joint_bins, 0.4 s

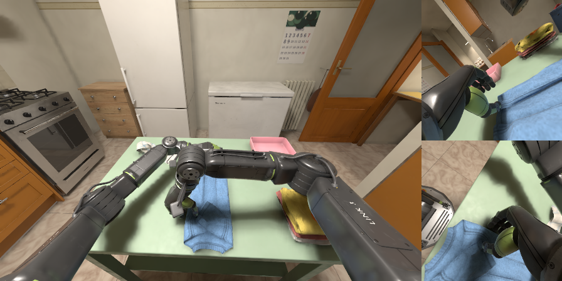R joints 81 7 -83 103 79 -82 11, 342 82 850, -3 -36 -93, 11 93 -36, 34, tips 15 22 124, 21 71 125, 4 72 125, -12 72 122, -28 74 110. L joints 59 19 -53 57 123 -63 -77, 572 -14 853, 2 -61 -79, -4 79 -61, 35, tips 15 -22 124, 21 -71 125, 4 -72 125, -12 -71 121, -28 -74 109. Torso joints 325. Base. Camera 111 3 1310, 81 2 -58, 2 -100 0

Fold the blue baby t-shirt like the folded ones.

133 142 143 144 133 130 132 92 128 128 128 128 128 128 128 128 128 128 128 128 128 128 128 142 145 120 155 114 133 164 92 128 128 128 128 128 128 128 128 128 128 128 128 128 128 128 128 128 128 128
